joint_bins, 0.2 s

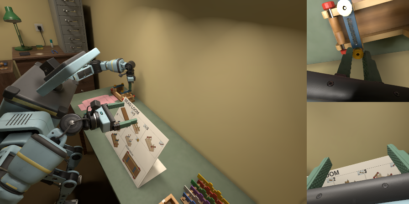R joints 33 95 35 133 66 -38 -130, 506 -313 383, 94 35 -7, 35 -94 -3, 110. L joints 133 52 -87 79 -86 100 -150, 591 378 120, 1 0 -100, -3 100 0, 21. Torso joints 296. Base. Camera 459 -808 770, 25 80 -55, 97 -23 11

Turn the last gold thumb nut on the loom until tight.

128 128 128 128 128 128 128 255 127 127 129 127 127 129 101 83 128 128 128 128
